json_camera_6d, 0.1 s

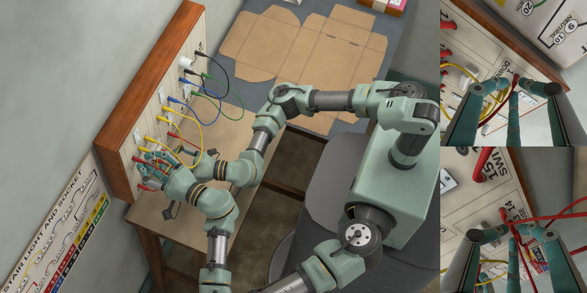R -157 49 1649, -97 -12 22, -11 99 6, 20, tips 0 -18 146, 15 9 146, -15 9 146. L -193 45 1482, -82 -46 35, -55 45 -70, 20, tips 0 18 146, 15 -9 147, -15 -9 146. Base. Camera 1660, 0 -49 -87
{"right": {"position": [-0.157, 0.049, 1.649], "rotation": [0.225, -0.030, 0.974, -0.106, 0.993, 0.055], "gripper": 0.020, "thumb": [0.000, -0.018, 0.146], "index": [0.015, 0.009, 0.146], "middle": [-0.015, 0.009, 0.146]}, "left": {"position": [-0.193, 0.045, 1.482], "rotation": [-0.165, 0.769, 0.618, -0.552, 0.447, -0.704], "gripper": 0.020, "thumb": [0.000, 0.018, 0.146], "index": [0.015, -0.009, 0.147], "middle": [-0.015, -0.009, 0.146]}, "base": [0.000, 0.000, 0.000]}

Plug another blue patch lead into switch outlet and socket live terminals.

{"right": {"position": [-0.157, 0.049, 1.649], "rotation": [0.228, -0.030, 0.973, -0.105, 0.993, 0.056], "gripper": 0.027, "thumb": [0.000, -0.024, 0.147], "index": [0.020, 0.012, 0.146], "middle": [-0.020, 0.012, 0.146]}, "left": {"position": [-0.193, 0.045, 1.483], "rotation": [-0.164, 0.773, 0.613, -0.560, 0.439, -0.703], "gripper": 0.027, "thumb": [0.000, 0.023, 0.146], "index": [0.020, -0.011, 0.147], "middle": [-0.020, -0.012, 0.146]}, "base": [0.000, 0.000, 0.000]}
